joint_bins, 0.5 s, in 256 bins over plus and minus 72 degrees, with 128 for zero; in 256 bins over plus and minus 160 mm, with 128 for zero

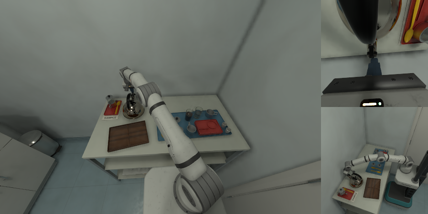R joints -28 63 42 -9 60 -148, 779 350 980, 29 0 -96, 1 100 0, 0. Torso joints 539. Base. Camera 4 146 1571, 69 -4 -72, -6 -100 0

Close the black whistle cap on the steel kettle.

128 129 128 128 127 128 1 128 128 128 128
